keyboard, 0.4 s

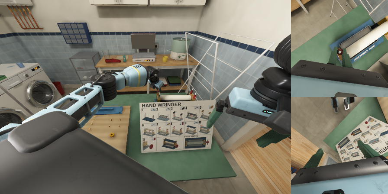R 247 247 145, 0 100 0, -89 0 45, 110. L 106 455 641, 34 87 36, 70 2 -72, 15. Base. Head 27 40. Camera 1440, 0 64 77, 100 0 0

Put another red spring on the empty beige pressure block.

L> f15 x8
